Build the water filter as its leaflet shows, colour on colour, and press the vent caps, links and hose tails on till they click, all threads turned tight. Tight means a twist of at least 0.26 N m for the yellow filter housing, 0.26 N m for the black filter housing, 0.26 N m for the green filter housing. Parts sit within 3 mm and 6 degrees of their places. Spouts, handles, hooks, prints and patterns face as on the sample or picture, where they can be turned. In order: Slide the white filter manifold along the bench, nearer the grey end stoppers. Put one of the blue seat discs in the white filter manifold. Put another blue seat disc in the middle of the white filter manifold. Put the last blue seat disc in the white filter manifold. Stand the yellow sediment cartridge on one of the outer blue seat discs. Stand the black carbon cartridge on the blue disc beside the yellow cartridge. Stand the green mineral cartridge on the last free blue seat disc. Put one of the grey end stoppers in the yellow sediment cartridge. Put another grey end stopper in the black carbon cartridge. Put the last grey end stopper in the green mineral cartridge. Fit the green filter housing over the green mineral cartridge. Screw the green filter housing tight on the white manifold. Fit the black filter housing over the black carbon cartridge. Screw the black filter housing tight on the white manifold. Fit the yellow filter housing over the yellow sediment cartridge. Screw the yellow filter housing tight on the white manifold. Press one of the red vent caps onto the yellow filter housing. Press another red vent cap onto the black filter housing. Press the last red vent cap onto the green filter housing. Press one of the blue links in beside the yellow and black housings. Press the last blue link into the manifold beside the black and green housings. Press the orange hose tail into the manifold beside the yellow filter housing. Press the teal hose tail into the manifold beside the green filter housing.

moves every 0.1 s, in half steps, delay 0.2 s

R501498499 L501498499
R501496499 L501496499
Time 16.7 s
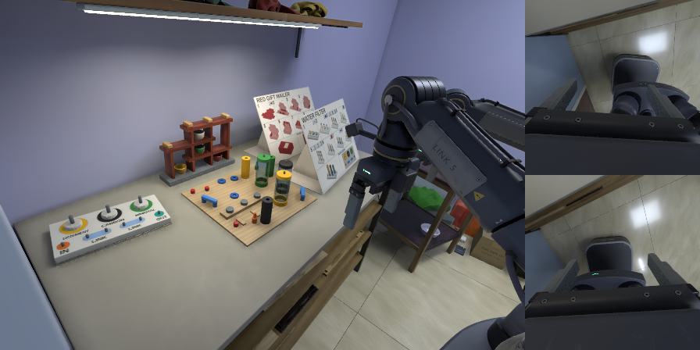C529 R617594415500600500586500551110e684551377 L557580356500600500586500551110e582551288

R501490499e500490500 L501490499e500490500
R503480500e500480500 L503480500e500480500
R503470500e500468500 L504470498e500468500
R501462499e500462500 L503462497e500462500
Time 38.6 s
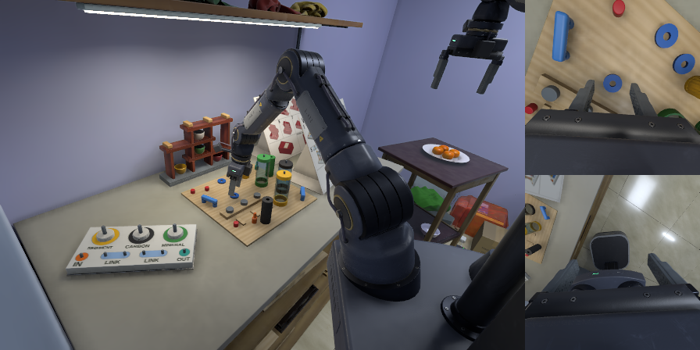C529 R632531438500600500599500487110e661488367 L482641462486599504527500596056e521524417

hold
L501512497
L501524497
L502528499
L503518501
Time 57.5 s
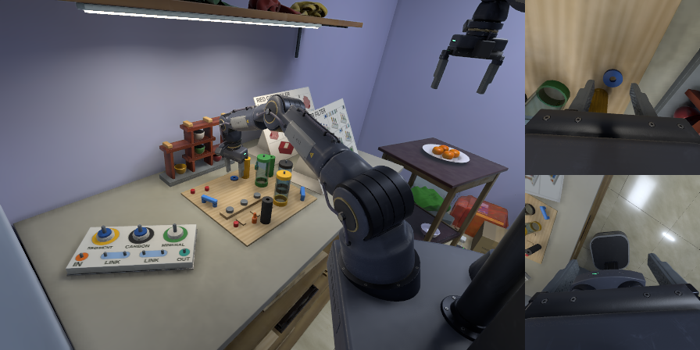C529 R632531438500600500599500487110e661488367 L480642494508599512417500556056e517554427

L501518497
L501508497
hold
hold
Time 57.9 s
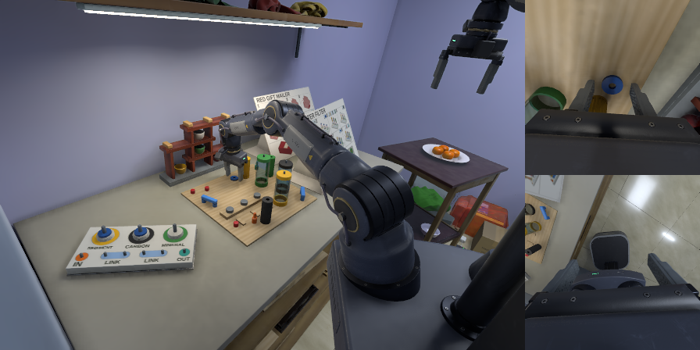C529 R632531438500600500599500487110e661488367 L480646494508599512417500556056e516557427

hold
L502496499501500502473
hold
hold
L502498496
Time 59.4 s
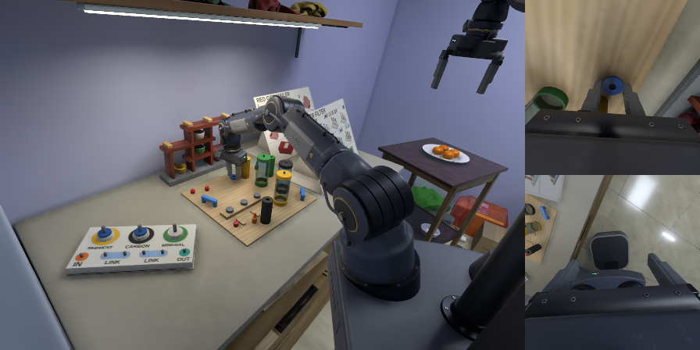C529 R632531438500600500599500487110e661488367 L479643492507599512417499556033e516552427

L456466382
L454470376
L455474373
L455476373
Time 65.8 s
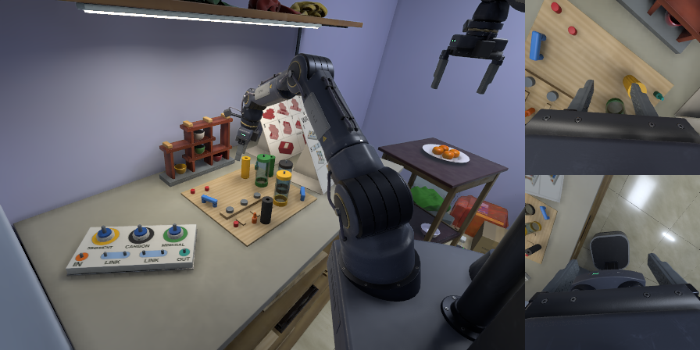C529 R632531438500600500599500487110e661488367 L486618490478597505525500597058e529528422

L514508524502510503500
L508508512501506502500
L502504503
hold
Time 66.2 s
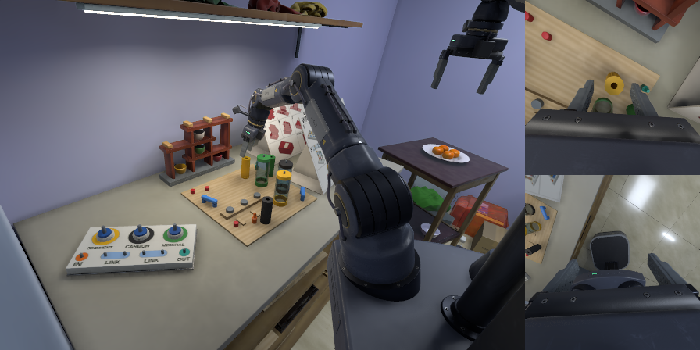C529 R632531438500600500599500487110e661488367 L490619499476597509536500593058e531533426

hold
L502510496
L501526497
L501542497
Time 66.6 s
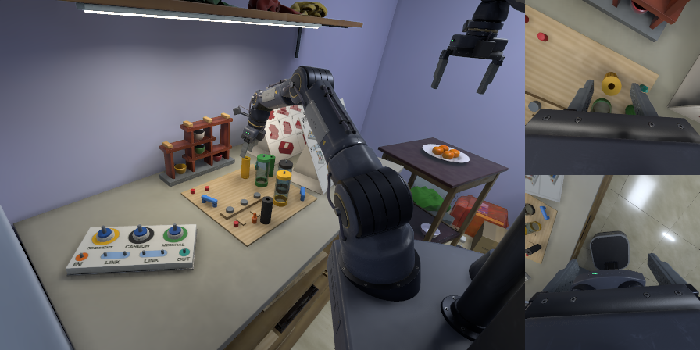C529 R632531438500600500599500487110e661488367 L490620500476597510538500593058e531534426

L501546497
L502540496
L501526497
hold
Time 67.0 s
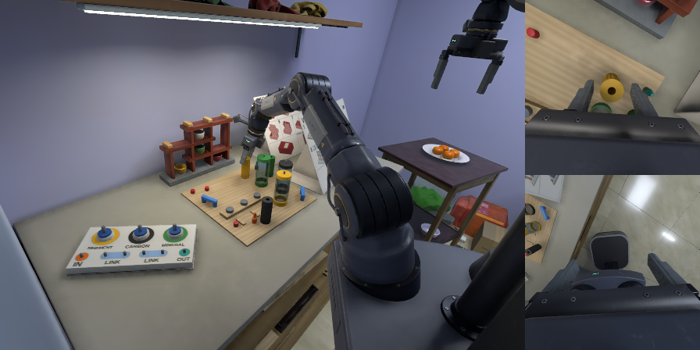C529 R632531438500600500599500487110e661488367 L490629500476597510537500593058e531538428

hold
hold
L502498496
L502498496500500500467
hold
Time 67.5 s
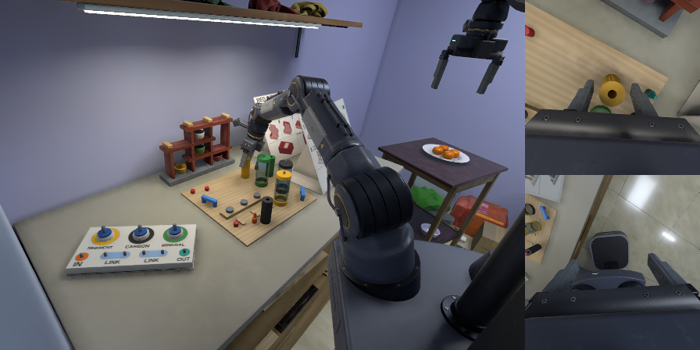C529 R632531438500600500599500487110e661488367 L490631500476597510537500593058e531540429

L502496499
hold
hold
hold
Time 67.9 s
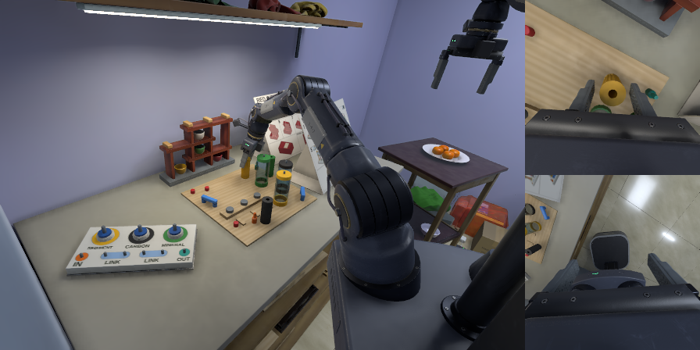C529 R632531438500600500599500487110e661488367 L490631500476597510537500593041e531540429

L501496497
L498484494
L494472487
L477462470
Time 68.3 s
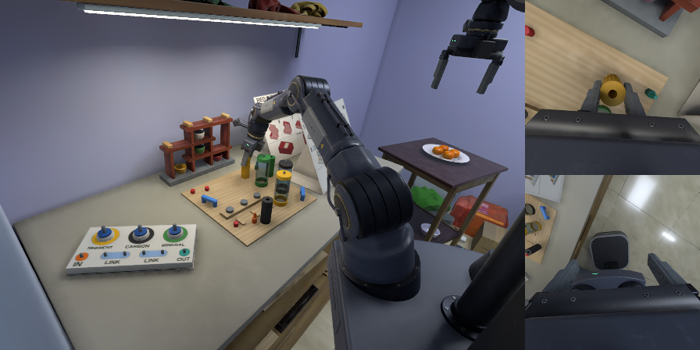C529 R632531438500600500599500487110e661488367 L490631500476597510537500593034e531539429

L458462449
L435462426
L422466410500498500500
L416472402
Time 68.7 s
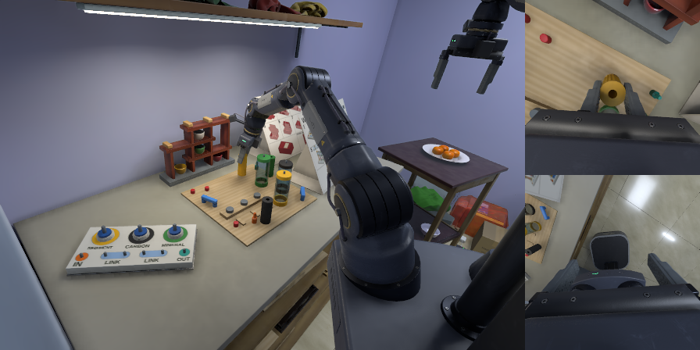C529 R632531438500600500599500487110e661488367 L485625494476597510538500593034e528532425

L414474399
L413478397
L414480399
L413482397
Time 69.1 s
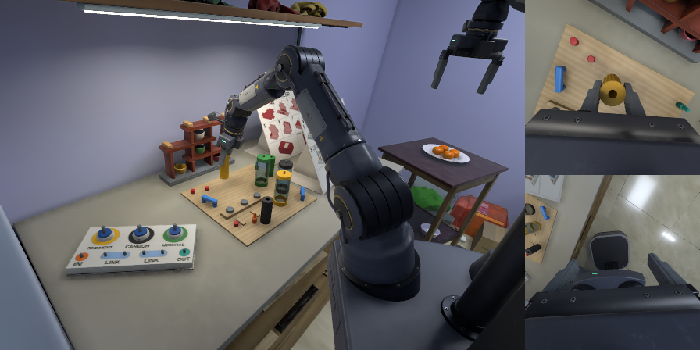C529 R632531438500600500599500487110e661488367 L468619475476597510537500593034e519521414

L414484399
L415486401
L414486399
L414486399
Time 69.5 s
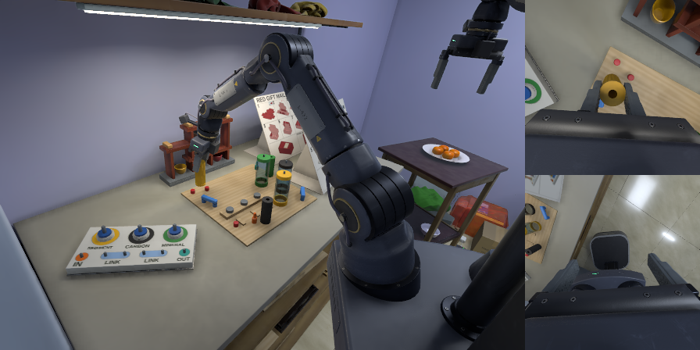C529 R632531438500600500599500487110e661488367 L449616454476597510537500593034e510516402

L412486400
L411488398
L410490397
L413490397
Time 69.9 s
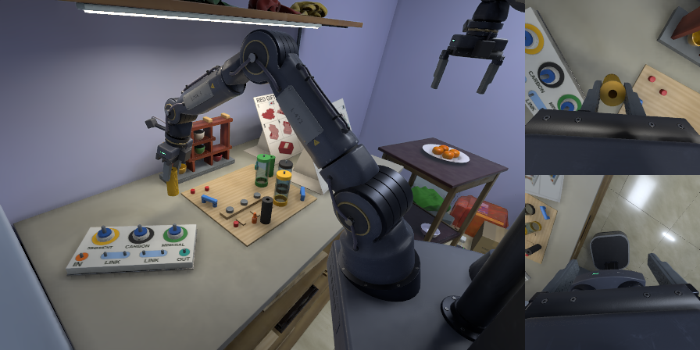C529 R632531438500600500599500487110e661488367 L428613431476597509537500593034e499516390

L415492401
L424496409
L428500416
L442504433501500502500
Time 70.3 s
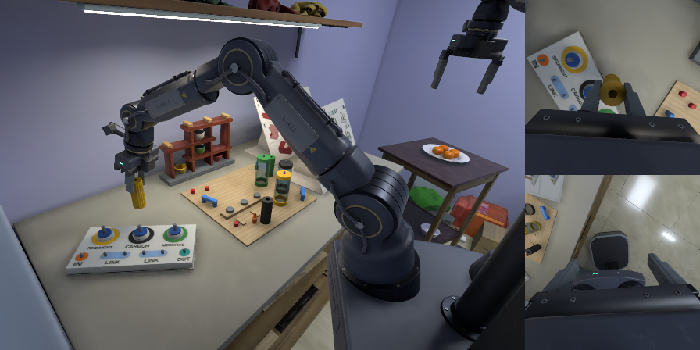C529 R632531438500600500599500487110e661488367 L410612410476597509537500593034e489521381

L456506446
L472510463
L485512479
L493506490
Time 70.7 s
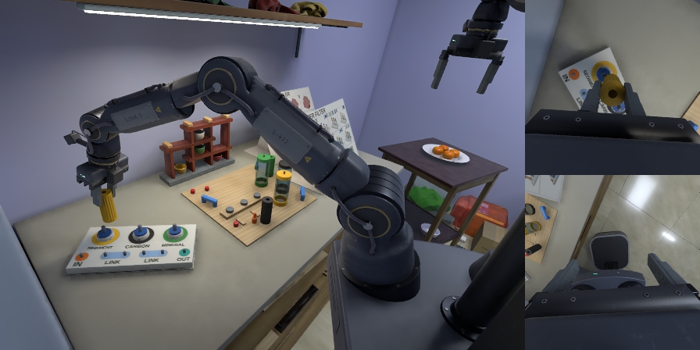C529 R632531438500600500599500487110e661489367 L399613398476597510537500593034e484527376

hold
hold
hold
L502500499501500502500
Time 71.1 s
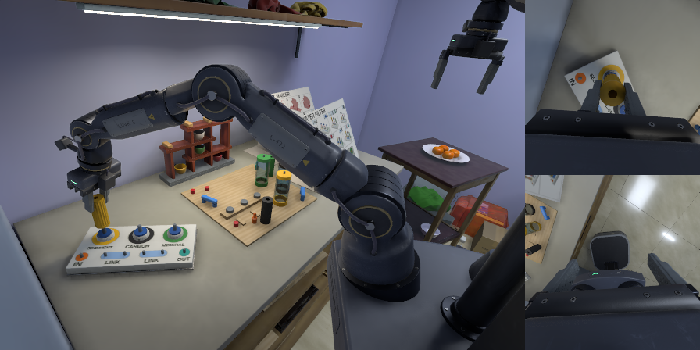C529 R632531438500600500599500487110e661489367 L397615395476597510537500593034e482529375

L499504498
L499510498501500502500
L501514497
L503520498
L503524498
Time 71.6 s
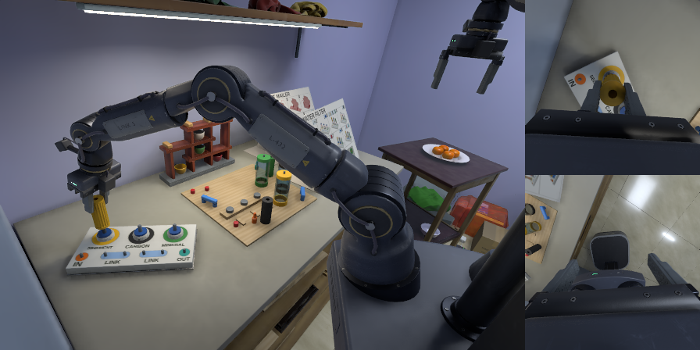C529 R632531438500600500599500487110e661489367 L396616395475596510537500593034e482530375

L503530498
L503536498
L502534499
L503526498
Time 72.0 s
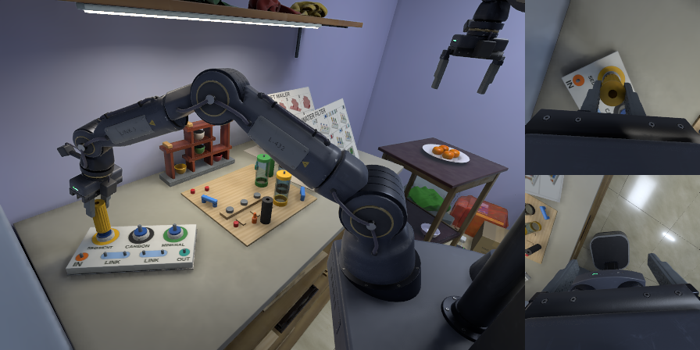C529 R633531438500600500599500487110e661488367 L396620395474596511537499593034e481531375

L503514498
L503508498
L503502498
L503500498
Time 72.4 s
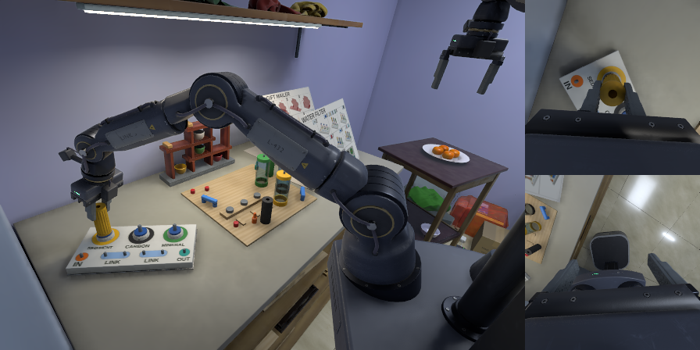C529 R633531438500600500599500487110e661489367 L396622395474596511537500593034e481532376

L503498498
hold
hold
L503498498500500500525
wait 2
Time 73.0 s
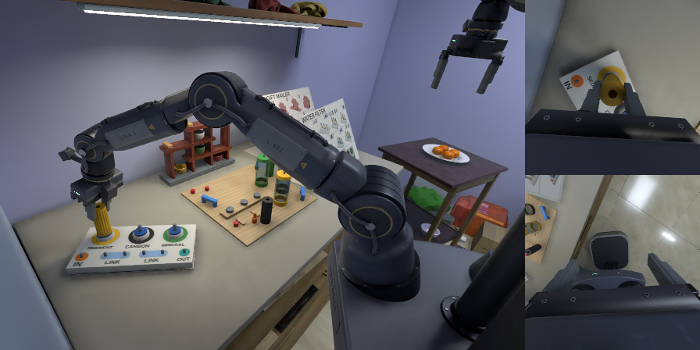C529 R632531438500600500599500487110e661489367 L396622395475596510537500593034e481532375

hold
L501498497
hold
L501488497
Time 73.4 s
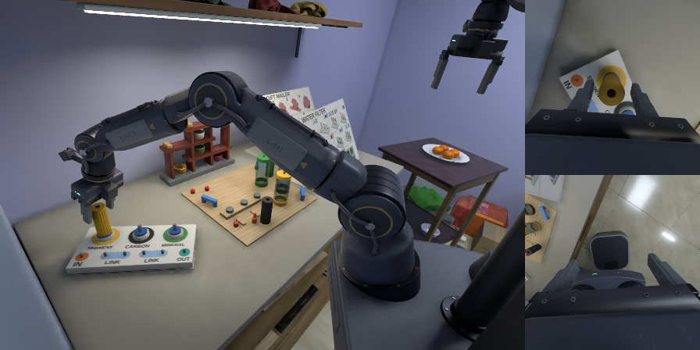C529 R632531438500600500599500487110e661489367 L396622395475596510537500593059e481532376

L502472499
L504458499
L509452499
L524454503499502498500
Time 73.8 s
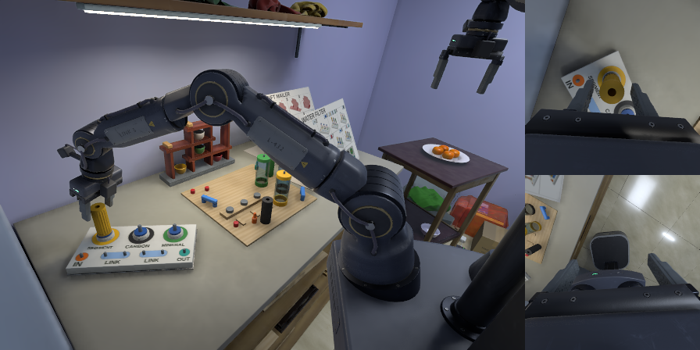C529 R632531438500600500599500487110e661488367 L396618395475596510537500593059e482530375

L544458511
L572466521498502497500
L597478526498502494500e552434501
L616486532497502492500e555434499
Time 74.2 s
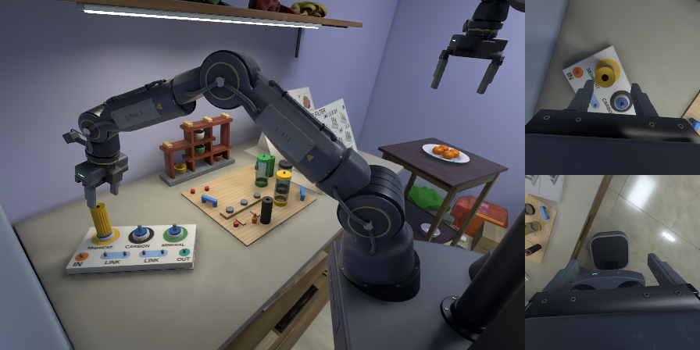C529 R632531438500600500599500487110e661489367 L405610398476597510538500593059e489520376

L624494532496504491500
L627500534496504491500
L625506534496502491500
L626508535497502492500
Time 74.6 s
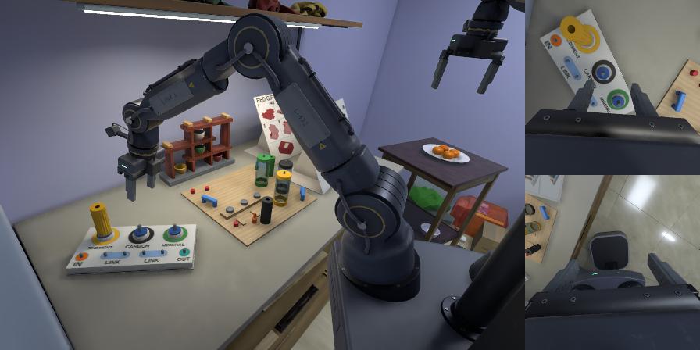C529 R632531438500600500599500487110e661488367 L427608404481598508540500592059e498509376

L625510534497504492500
L626512532496504491500
L627514534496504491500
L625514534496504491500
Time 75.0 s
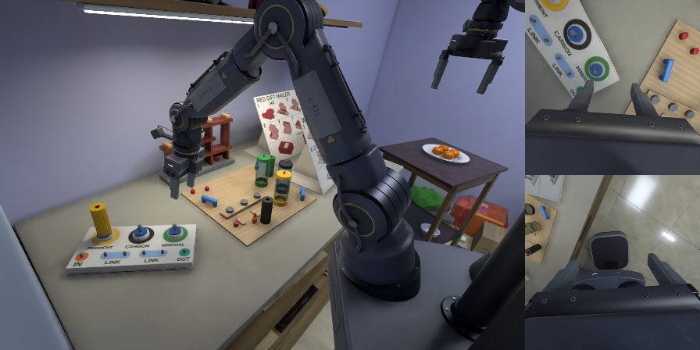C529 R632531438500600500599500487110e661489367 L456611413487599506542500591059e510499376

L623514535497504492500
L626514535496502491500
L624514532496502491500
L618516531497504492500
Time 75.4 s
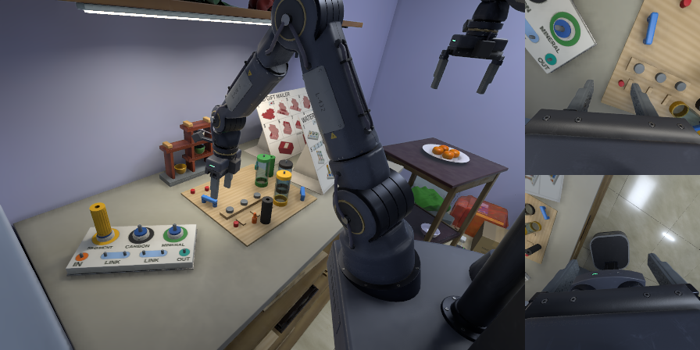C529 R632531438500600500599500487110e661489367 L478614419492600504544500590059e515497376

L607516529498504494500
L592514524498502494500
L573514518498502494500
L552512513
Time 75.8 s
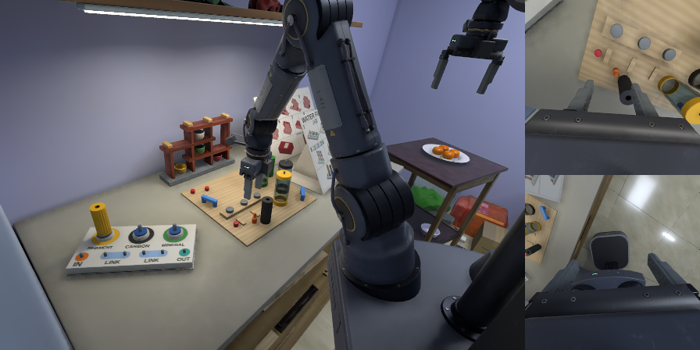C529 R632531438500600500599500487110e661489367 L502617426497600501546500589059e519496380

L534510508499500498500
L519508504499500498500
hold
hold
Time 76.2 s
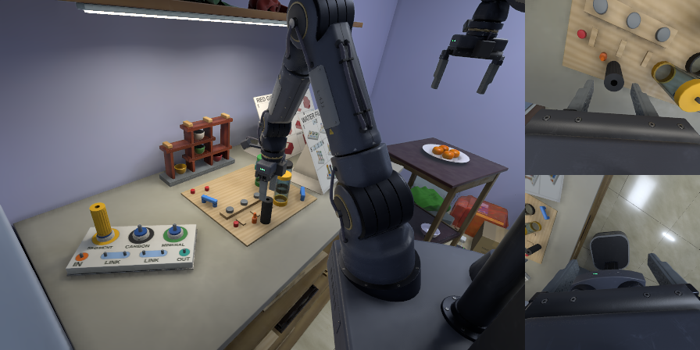C529 R632531438500600500599500487110e661488367 L512620429499600500546500589059e522497384

L501498497
hold
L501506497
L501518497
L501534497
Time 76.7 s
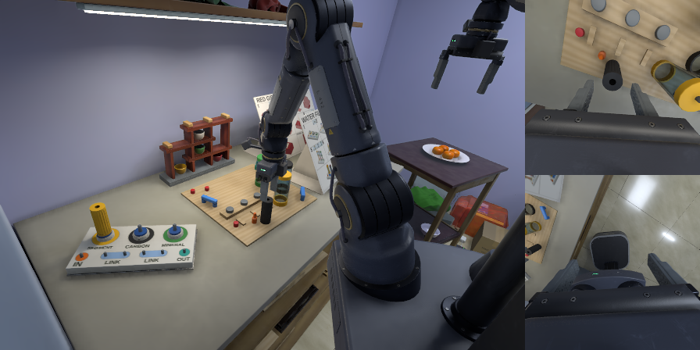C529 R632531438500600500599500487110e661488367 L512620429500600500547500588059e521497385

L502546499
L502544499
L502532499
L501516497
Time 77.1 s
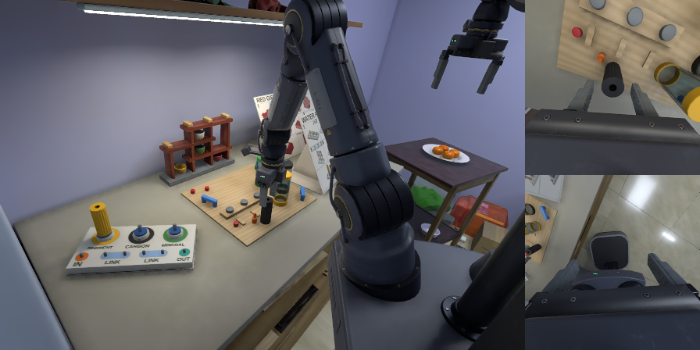C529 R632531438500600500599500487110e661488367 L512627429500600500547500588059e520500391

L501504497
hold
hold
L502498499500500500466
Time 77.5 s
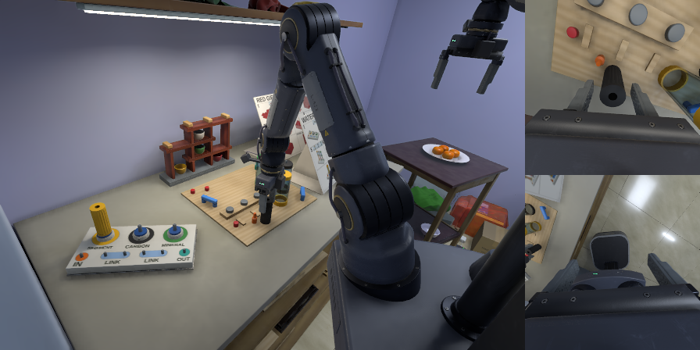C529 R632531438500600500599500487110e661488367 L512632429500600500547500589059e520503394

hold
hold
hold
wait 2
L501490497
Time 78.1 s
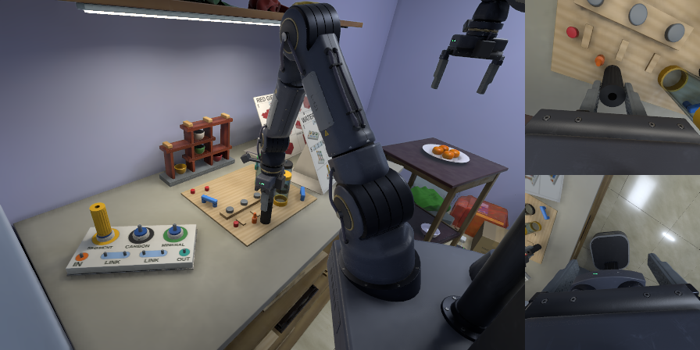C529 R632531438500600500599500487110e661488367 L512632429500600500547500589035e520503394

L501474497
L494452495
L483434492
L465430488
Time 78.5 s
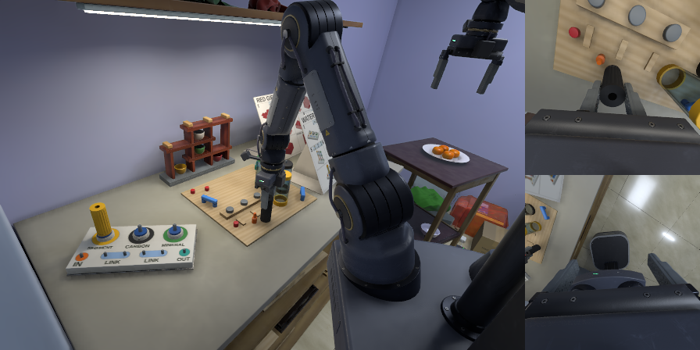C529 R632531438500600500599500487110e661488367 L512629429500600500547500588035e520502393

L448440480
L423452473
L400466464
L388482460
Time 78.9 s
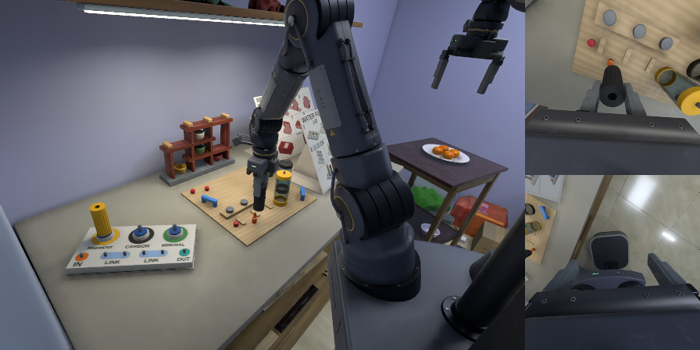C529 R632531438500600500599500487110e661488367 L500614425500600500547500588035e520495379

L379492457
L377496458
L380496459
L379496457
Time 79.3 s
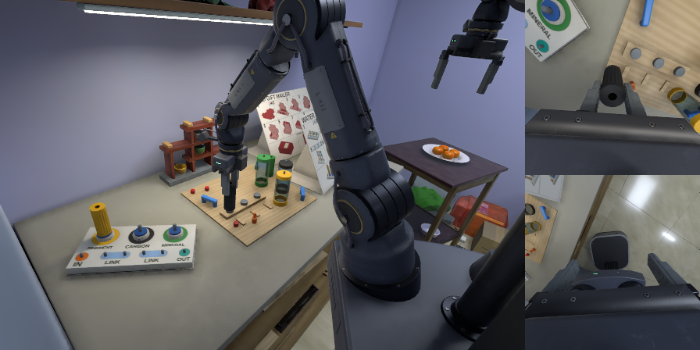C529 R632531438500600500599500487110e661489367 L479612418501600500546500589035e516497377

L380498456e449536503
L380500456
L379500457
L388500460
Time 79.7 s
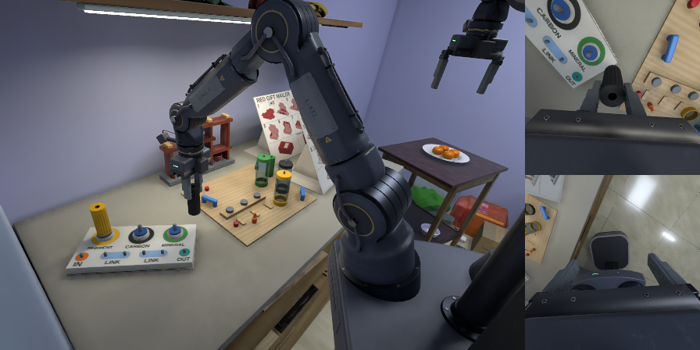C529 R632531438500600500599500487110e661489367 L454612409501600500547500589035e507503378

L400502464
L416506470
L429508474
L449508482
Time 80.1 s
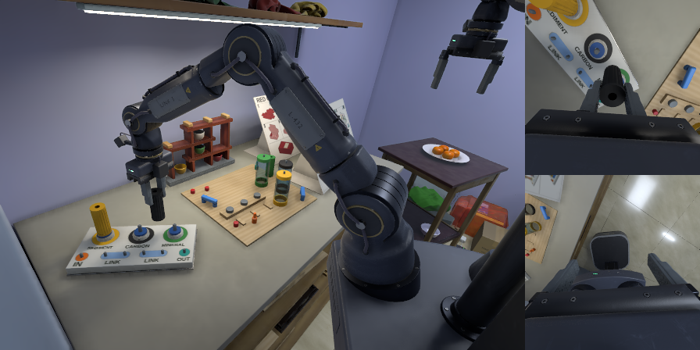C529 R632531438500600500599500487110e661489367 L431613402500600500547500588035e496513379

L469510487
L485508493
hold
hold
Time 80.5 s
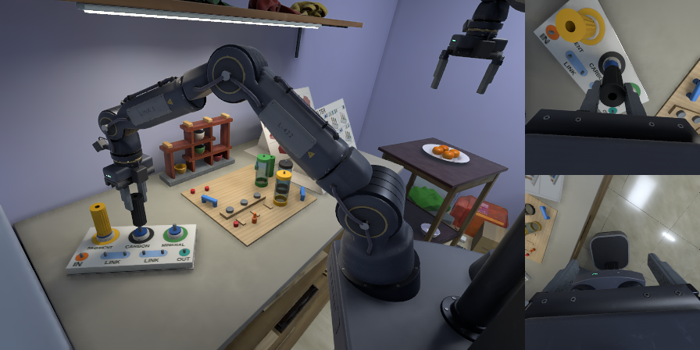C529 R632531438500600500599500487110e661489367 L421616398500600500547500589035e488522379

hold
L502502499
L502506499
L503510498
L503512498
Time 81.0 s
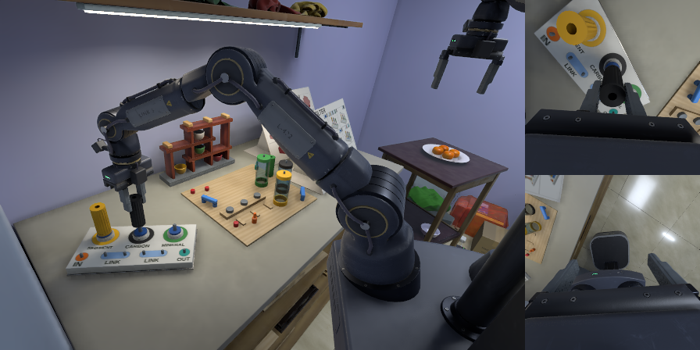C529 R632531438500600500599500487110e661489367 L420616398500600500547500589035e488522379

L503520498
L502526499
L502532499
L502534499
